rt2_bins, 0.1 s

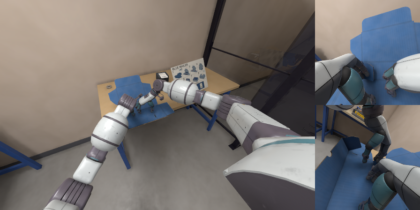R 739 -222 23, 1 0 -100, 34 94 0, 74, tips 21 11 154, 30 105 155, 6 106 155. L 752 -96 51, 13 -22 -97, -88 -47 -1, 61, tips 22 -17 153, 30 -98 155, 6 -100 154. Base. Head -25 42. Camera 114 -35 665, 68 -31 -67, -42 -91 0

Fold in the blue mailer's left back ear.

0 128 128 128 128 128 128 88 128 128 128 128 128 128 128 128 128 122 131 138 128 128 128 123 128 128 128 128 128 128 128 128 128 128 128 128 128 128
